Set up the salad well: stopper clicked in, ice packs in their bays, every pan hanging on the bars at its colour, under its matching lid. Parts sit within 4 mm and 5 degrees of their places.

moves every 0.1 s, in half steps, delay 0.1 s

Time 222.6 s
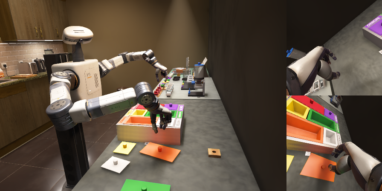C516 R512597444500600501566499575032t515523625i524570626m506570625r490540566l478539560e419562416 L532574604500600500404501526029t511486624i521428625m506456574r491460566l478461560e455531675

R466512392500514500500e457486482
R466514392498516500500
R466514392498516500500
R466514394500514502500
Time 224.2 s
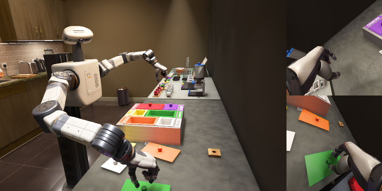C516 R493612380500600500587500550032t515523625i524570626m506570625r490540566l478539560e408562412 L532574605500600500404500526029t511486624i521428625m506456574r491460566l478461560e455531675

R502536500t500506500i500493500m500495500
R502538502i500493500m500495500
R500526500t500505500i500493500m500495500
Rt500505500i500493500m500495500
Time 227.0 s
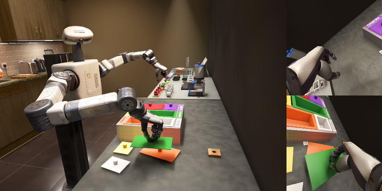C516 R503598429500600500587500550011t515532624i525558626m507559625r490542556l478541551e402559410 L532574604500600500404500526029t511486624i521428625m506456574r491460566l478461560e455531675

R524480611e541498510
R524480609t503513496m499494497r499501500e549498513
R526478609e555498517
R524480609
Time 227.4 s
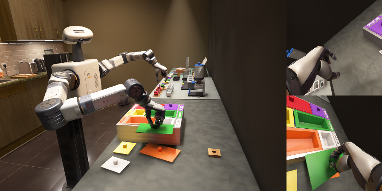C516 R508594452500600500587500549011t515532624i525558626m506558625r490543556l478541551e411560412 L532574604500600500404500526029t511486624i521428625m506456574r491460566l478461560e455531675

R524480609
R524480609 L500500500
R524480609
R526480611
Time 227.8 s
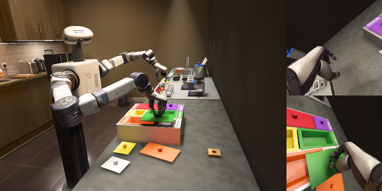C516 R513590475500600500587500549011t515532624i525558626m506558625r490543556l478541551e424560418 L532574604500600500404500526029t511486624i521428625m506456574r491460566l478461560e455531675

R524482611e573492546
R524480609e573488552
R519500589e557496545
R513536557
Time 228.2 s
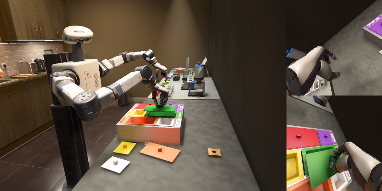C516 R517586496500600500587500549011t515532624i525558626m506558625r490543556l478541551e439559428 L532574604500600500404500526029t511486624i521428625m506456574r491460566l478461560e455531675

R505546524
R500528506
hold
hold
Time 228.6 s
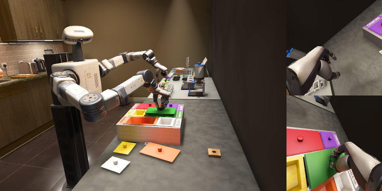C516 R519593503500600500587500549011t515532624i525558626m506558625r490543556l478541551e443562432 L532574604500600500404500526029t511486624i521428625m506456574r491460566l478461560e455531675

Ri498491497m500496498
R502502500
R502510500502500502500
R502518500
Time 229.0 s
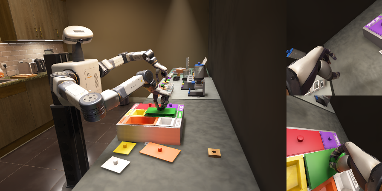C516 R519593504500600500587500549011t515532624i525558626m506558625r490543556l478541551e443562432 L532574604500600500404500526029t511486624i521428625m506456574r491460566l478461560e455531675

R502520500
R500516500
hold
R500502500
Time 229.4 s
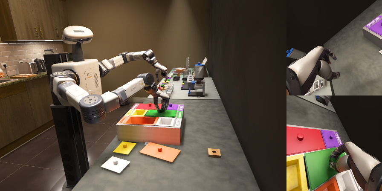C516 R519596504499600501587500549011t515532624i525558626m506558625r490543556l478541551e443564432 L532574604500600500404500526029t511486624i521428625m506456574r491460566l478461560e455531675

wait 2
Rt501507498i499495498m500498499
R500498500t501500500i500499500m500499500
Rt500498500i500502500m500502500
Rt500496500i500505500m500504500
Rt500491500i501514500m500511500r500499502l500499501
Rt500491499i499513499r500498504l501497503
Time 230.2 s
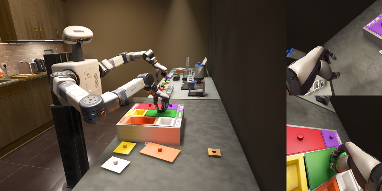C516 R519597504499600501587500549018t515529625i525561626m506561625r490543556l478541551e443564432 L532574604500600500404500526029t511486624i521428625m506456574r491460566l478461560e455531675

Rt500496499i499508499r500499503l501498505
R500494500500498500500i498501499r500499506l501499503
R500468500500496500500t500501500l500500502
R494446494500492500500r500499505l500501503
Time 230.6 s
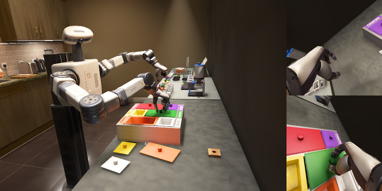C516 R519596504499600501587500550033t515523624i524571625m506570625r490541561l479539555e443564432 L532574604500600500404500526029t511486624i521428625m506456574r491460566l478461560e455531675

R468454470500486500500r500500502l500500504
R443480445500480500500r500500502l500500503
R426500426500476500500
R422508420500476500500l501500501
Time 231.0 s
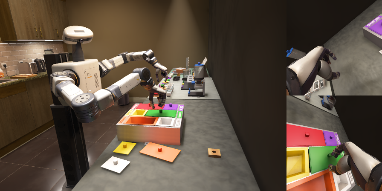C516 R512588496499600501580500560033t515523624i524571625m506570625r490540566l478539559e438561427 L532574605500600500404500526029t511486624i521428625m506456574r491460566l478461560e455531675

R420512420500476500500
R420512422500474502500e401492451
R420512420500474502500e400484457
R419512418500476500500
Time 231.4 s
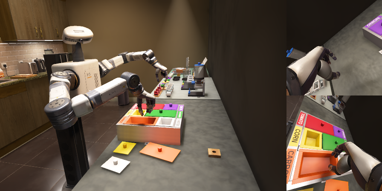C516 R495590479499600501568500573033t515523624i524571625m506570625r490540566l479539560e418561415 L532574605500600500404500526029t511486624i521428625m506456574r491460566l478461560e455531675

R420512420500476500500
R422514420500476500500
R426520426500476500500
R434530435498474502500
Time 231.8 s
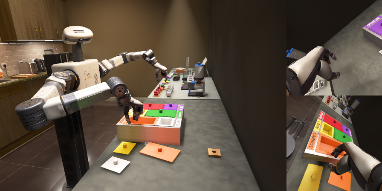C516 R478593462500600501554499584033t515523624i524571625m506570625r490540566l479539560e396557409 L532573604500600500404501526029t511486624i521428625m506456574r491460566l478461560e455531675

R451550451498474502500
R470570468500476500500
R485580485500482500500
R496572496500488500500
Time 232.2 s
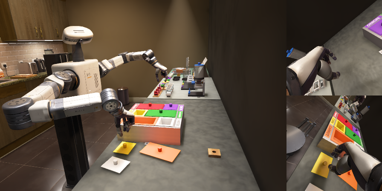C516 R469605453500600500539500592033t515523624i524571625m506570625r490540566l479539560e385556408 L532574605500600500404500526029t511486624i521428625m506456574r491460566l478461560e455531675

R500542500
R500514500
R500500500
hold
hold
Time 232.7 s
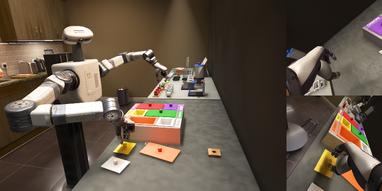C516 R469612453500600500536500593033t515523624i524571625m506570625r490540566l479539560e385558408 L532574605500600500404500526029t511486624i521428625m506456574r491460566l478461560e455531675

hold
R502518502t500504500i500496500m500495500
R502534502500498500500
R502536502i500496500m500495500
R500526500t499503500i500496500m500495500
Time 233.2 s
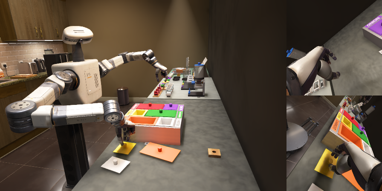C516 R469616453500600500535500594027t516526624i524568625m506567625r490540566l479539560e386559409 L532574605500600500404500526029t511486624i521428625m506456574r491460566l478461560e455531675

R500514500t499503500i500496500m500495500
Rt500503500i500496500m500495500
Rt500503500i500496500m500495500
Rt500503500i500496500m500495500
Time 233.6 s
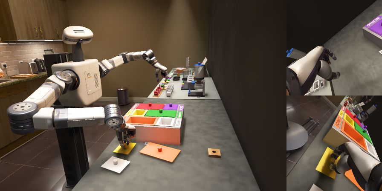C516 R469619453500600500535500594018t515529624i524563625m506561625r490540566l479539560e386560409 L532574604500600500404500526029t511486624i521428625m506456574r491460566l478461560e455531675

Rt500501500i500496500m500499500
Rt500499500i500496500
Ri500495500m500501499
Rt500504499i500499499m500497499
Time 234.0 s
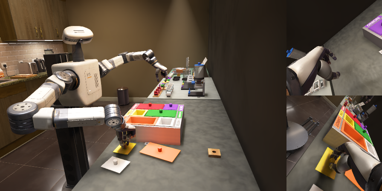C516 R469619453500600500535500594015t515529624i524559625m506559626r490540566l479539560e386560409 L532574604500600500404500526029t511486624i521428625m506456574r491460566l478461560e455531675

Rt501510498i499499499m500495499r500500498l500500498
Rt501513497i499498498m500494498r500500497
Rt501509498i499497499m500496498l501500497
R500488500r500500497l501501497
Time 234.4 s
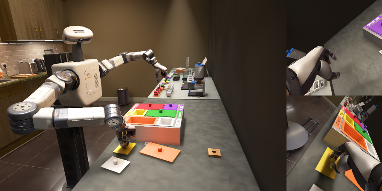C516 R469619453500600500535500594013t515531624i524559625m507558625r490540565l479539558e386560409 L532574604500600500404500526029t511486624i521428625m506456574r491460566l478461560e455531675

R500464500r500500497
R500432500l500500498
R500408500m499495498r500500497l500500498
R500398506e502472496
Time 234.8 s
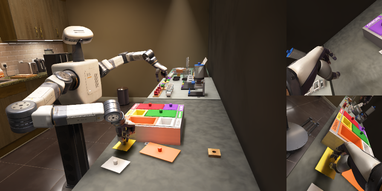C516 R469612453500600500535500594013t515531624i523559625m507558625r490540561l479540555e386559408 L532574604500600500404500526029t511486624i521428625m506456574r491460566l478461560e455531675

R503404514t500509498i499495499r500501497l500501498
R510420528t500511497m500494498l500501498
R514442545500498500500i499495498r500501498l500501498
R522462567r500501498
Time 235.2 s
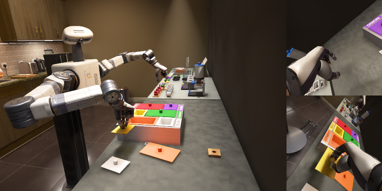C516 R470592456500600500535500594012t515531624i523559626m506557625r490541558l478541553e388554408 L532574604500600500404500526029t511486624i521428625m506456574r491460566l478461560e455531675

R527482585500496502500l500501499
R531496598r500501499
R534502602500496500500t500509498i500496499r500501499
R534504604t500507498i500497499m500496498e588516525
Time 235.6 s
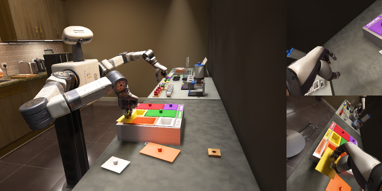C516 R475587472499600500533500594012t515531624i523559625m506557625r490542556l478542551e402558410 L532574604500600500404500526029t511486624i521428625m506456574r491460566l478461560e455531675

R532506604502496500500e590510531
R532506604502496500500t500508498e590512537
R532506604502496498500t500510498i499496499m499495498
R531510598500496498500t501511497m499494497
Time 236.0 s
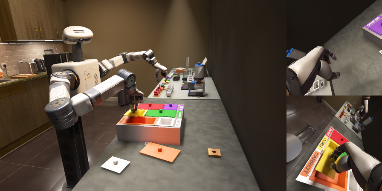C516 R482588494499600500530500595013t515531624i524559625m507557625r490543556l478542551e421561416 L532574604500600500404500526029t511486624i521428625m506456574r491460566l478461560e455531675

R527520583t500509497
R517522557502498500500t500510497
R507512526i499495498
Rt500509498i499496499m500495498
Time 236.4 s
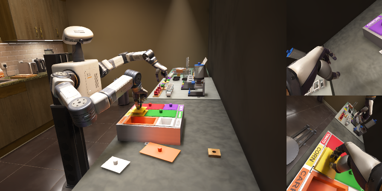C516 R487592512499600500528500596012t515531624i524559625m506557625r490543556l478542551e435564426 L533574605500600500404500526029t511486624i521428625m506456574r491460566l478461560e455531675

Rt500507498i499497499m500496498
hold
hold
R500504500500498498500
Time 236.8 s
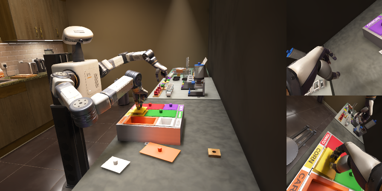C516 R487592513500600501528499596013t515531624i523559625m506557625r490543556l478542551e435565426 L532574604500600500404500526029t511486624i521428625m506456574r491460566l478461560e455531675

R500506498498496498500
R500510498498496498500
R500514498500496498500
R500518500
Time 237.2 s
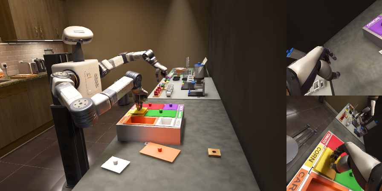C516 R487594513501600500525500597013t515531624i523559625m506557625r490543556l478542551e435565426 L532574604500600500404500526029t511486624i521428625m506456574r491460566l478461560e455531675

R500514500
R500508500
hold
hold
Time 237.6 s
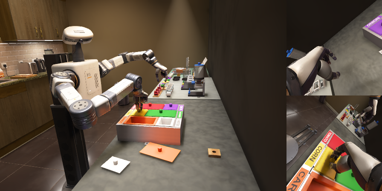C516 R487596513501600500525499597013t515531624i523559625m506557625r490543556l478542551e434567426 L532574604500600500404500526029t511486624i521428625m506456574r491460566l478461560e455531675

hold
Rt500504499i500499499m500498499
R500498500t500499500i500499500m500499500
Rt500498500i500502500m500502500
Rt500496500i500504500m500504500
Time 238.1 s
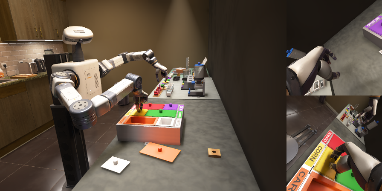C516 R487596512501600500525499597014t515529624i524559625m506558625r490543556l478542551e434567426 L532574604500600500404500526029t511486624i521428625m506456574r491460566l478461560e455531675

Rt500492500i500511500m500513500r500499502l500499501
Rt500493500r500497503l501498505
Rt500497500m500508500r500498506l500499503
R500492500r500499504l501498504
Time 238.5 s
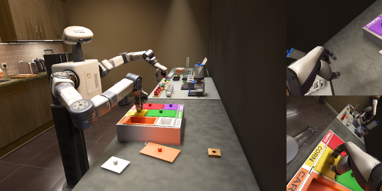C516 R487596512501600500525499597032t515522624i524569625m506570625r490540558l478540554e434567426 L532574604500600500404500526029t511486624i521428625m506456574r491460566l478461560e455531675

R500468500r500500503l501498503
R495452490t500501500r500500502
R488460465r500500502l500500502
R480482433r500500502
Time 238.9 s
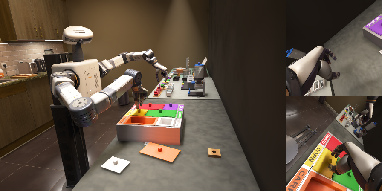C516 R487589511502600500525499597033t515523624i524570625m506571625r490540563l479538557e435564426 L532574605500600500404500526029t511486624i521428625m506456574r491460566l478461560e455531675

R475504411r500500502l500500501e430492458
R473516401500500502500r500500502l500500502e415494455
R470520399e412494459
R470520399e412492465
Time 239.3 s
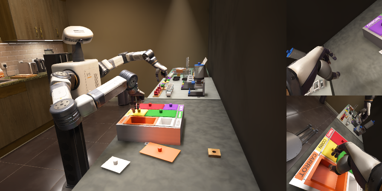C516 R482590492501600501525499597032t515523624i524570625m506571625r490540565l479538559e421562417 L532573604500600500404501526029t511486624i521428625m506456574r491460566l478461560e455531675

R470520399
R473520401
R472520399
R473520401
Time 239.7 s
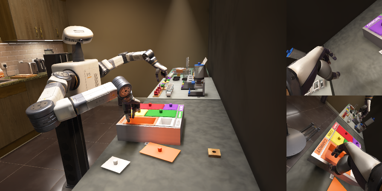C516 R476594471501600501525499597032t515523624i524570625m506571625r490540566l478539560e403561411 L532574604500600500404501526029t511486624i521428625m506456574r491460566l478461560e455531675

R473520401
R471520401
R470520399
R470520399498500502500
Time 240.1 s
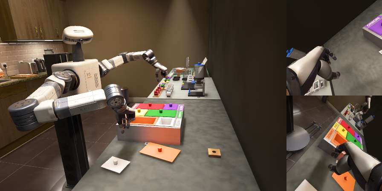C516 R470599450501600501525499597032t515523624i524570625m506571625r490540566l478539560e390557408 L532574604500600500404500526029t511486624i521428625m506456574r491460566l478461560e455531675

R472520399
R473520403
R473524407
R478532421
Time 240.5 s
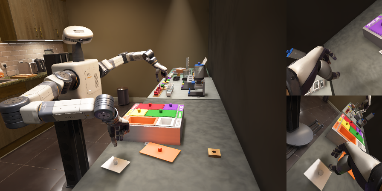C516 R465602432500600500525500597032t515523624i524570625m506571625r490540566l478539560e382554408 L532574604500600500404500526029t511486624i521428625m506456574r491460566l478461560e455531675

R487546453
R495550484
R500534500
hold
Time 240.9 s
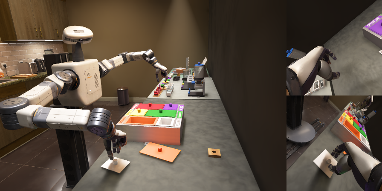C516 R462612421500600500525500597032t515523624i524570625m506571625r490540566l478539560e380555408 L532574604500600500404500526029t511486624i521428625m506456574r491460566l478461560e455531675

hold
R500516502t500502500i500498500m500498500e502498500
R500534502t500505500i500495500m500495500e504502500
R502536502e506504500
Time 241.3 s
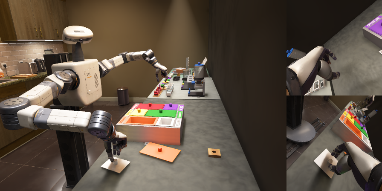C516 R462615421500600500525500597030t515524624i524569625m506570625r490540566l478539560e380555408 L532573604500600500404501526029t511486624i521428625m506456574r491460566l478461560e455531675

R502524502t500504500i500495500m500495500
R500512500t500504500i500495500m500495500
Ri500495500m500495500
R500500500t500504500i500495500m500495500
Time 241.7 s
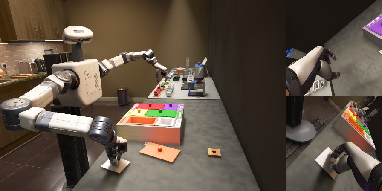C516 R462619421500600500525500597020t515529624i524564625m506564625r490540566l478539560e381556408 L532574604500600500404500526029t511486624i521428625m506456574r491460566l478461560e455531675

Rt500504500i500495500m500495500
Rt500499500i500495500m500499500
Rt500501500i500499500m500499500
Rt500506498i499498499m500497498l501501499
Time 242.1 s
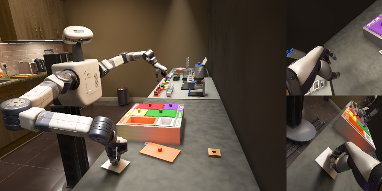C516 R462619421500600500525500597014t515530625i524558626m506560626r490540566l478539560e381556408 L532574604500600500404500526029t511486624i521428625m506456574r491460566l478461560e455531675

Rt501512497i499497499m500495498r500500497l501500497
Rt501510497m500496498
Ri500496499r500500497l501500497
Rm500496498r500500497l501500497
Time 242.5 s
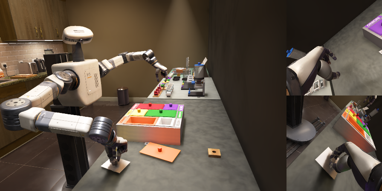C516 R462619421500600500525500597012t515532624i524558626m506560625r490540563l479539557e381556408 L532574604500600500404500526029t511486624i521428625m506456574r491460566l478461560e455531675

R500488500500502500500t500508498r500500497
R500466500500506500500r500500497l500500498
R513450511500514500500
R534444530500526500500m499495498r500501498l500501498
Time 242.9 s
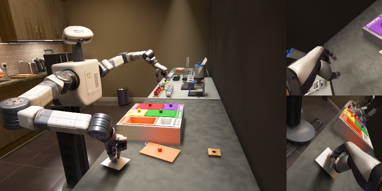C516 R462615421500600500528500596012t515532624i524558626m507560625r491540560l479539554e380555408 L532574604500600500404500526029t511486624i521428625m506456574r491460566l478461560e455531675

R555446547500534500500
R567452558500536500500
R571456562500536500500t501509498i499496498r499501498l500501499
R574456564500538500500
